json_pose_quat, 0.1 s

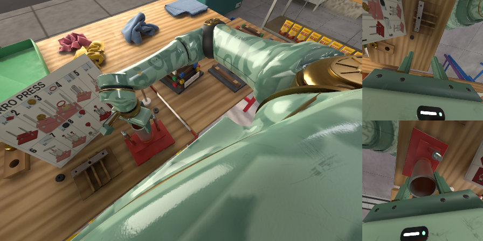R 366 -57 161, 0 0 -100, 86 50 0, 56. L 399 290 354, -1 0 -100, -100 -1 1, 47. Base. Head -39 62. Camera 106 -40 613, 36 -30 -88, -63 -78 0
{"right": {"position": [0.366, -0.057, 0.161], "rotation": [0.002, 0.498, 0.867, 0.001], "gripper": 0.056}, "left": {"position": [0.399, 0.290, 0.354], "rotation": [0.003, 0.710, -0.704, -0.004], "gripper": 0.047}, "base": [0.000, 0.000, 0.000], "head": [-0.683, 1.084]}

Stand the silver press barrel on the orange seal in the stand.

{"right": {"position": [0.366, -0.057, 0.154], "gripper": 0.045}, "base": [0.000, 0.000, -0.001]}
